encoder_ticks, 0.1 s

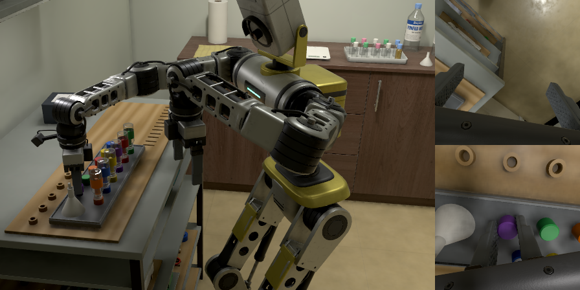R joints 87 7 -85 49 -96 92 52, 576 -63 921, 0 -1 -100, -17 -98 1, 24. L joints 110 50 -87 117 110 -100 69, 362 179 1060, 0 0 -100, 0 100 0, 110. Torso joints 384. Base. Camera 687 1117 1607, -35 -82 -45, -92 38 1
3038,2128,1081,2607,960,3091,2639,24,3303,2613,1059,3375,3304,906,2835,110,384,0,0,2048

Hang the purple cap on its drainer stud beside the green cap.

3033,2129,1078,2608,958,3085,2639,20,3303,2614,1059,3376,3304,906,2836,110,384,0,0,2048
